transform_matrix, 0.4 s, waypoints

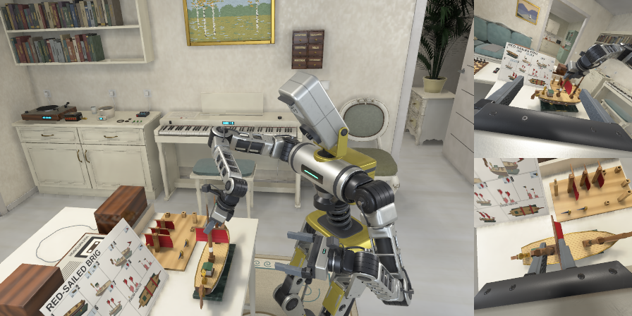R 478 -112 1008, 41 -34 -85, -60 -80 3, 23. L 374 218 1103, 62 -78 -7, -77 -62 13, 110. Base. Camera 808 814 1725, -40 -81 -42, -89 46 -4
right matrix: 0.687 -0.599 0.410 0.478 -0.493 -0.800 -0.342 -0.112 0.533 0.033 -0.845 1.008; gripper: 0.023
left matrix: 0.146 -0.774 0.616 0.374 0.027 -0.620 -0.784 0.218 0.989 0.131 -0.070 1.103; gripper: 0.110
base: 0.000 0.000 0.000

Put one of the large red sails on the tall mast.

right matrix: 0.694 -0.598 0.402 0.478 -0.490 -0.800 -0.345 -0.112 0.528 0.042 -0.848 1.008; gripper: 0.040
